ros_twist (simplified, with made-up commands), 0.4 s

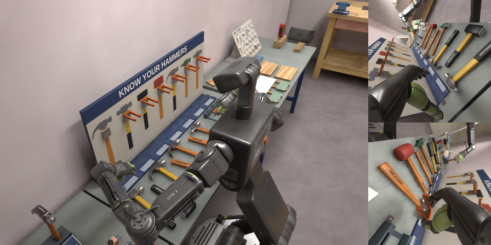R 325 -455 146, 56 0 -83, 0 100 -1, 40, tips 15 19 124, 24 74 125, 6 74 125, -10 42 56, -22 42 51. L 427 310 204, 34 -6 -94, 17 98 0, 96, tips 15 12 123, 21 -106 124, 4 -106 125, -13 -107 122, -28 -104 102. Base. Camera -257 852 1186, 42 -66 -62, -85 -53 -2

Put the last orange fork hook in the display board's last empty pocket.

right_twist: {linear: {x: 0.054, y: 0.219, z: 0.082}, angular: {x: -0.01, y: 0.21, z: 0.00}}
right_gripper: {position: 0.025}
right_thumb: {thumb_x: 0.000, thumb_y: 0.000, thumb_z: 0.000}
right_index: {index_x: 0.000, index_y: 0.000, index_z: 0.000}
right_middle: {middle_x: 0.000, middle_y: 0.000, middle_z: 0.000}
right_ring: {ring_x: 0.000, ring_y: 0.000, ring_z: 0.000}
right_little: {little_x: 0.000, little_y: 0.000, little_z: 0.000}
left_twist: {linear: {x: 0.000, y: 0.000, z: 0.000}, angular: {x: 0.00, y: 0.00, z: 0.00}}
left_gripper: {position: 0.096}
left_thumb: {thumb_x: 0.000, thumb_y: 0.000, thumb_z: 0.000}
left_index: {index_x: 0.000, index_y: 0.000, index_z: 0.000}
left_middle: {middle_x: 0.000, middle_y: 0.000, middle_z: 0.000}
left_ring: {ring_x: 0.000, ring_y: 0.000, ring_z: 0.000}
left_little: {little_x: 0.000, little_y: 0.000, little_z: 0.000}
cmd_vel: {linear: {x: 0.000, y: 0.000}, angular: {z: 0.000}}
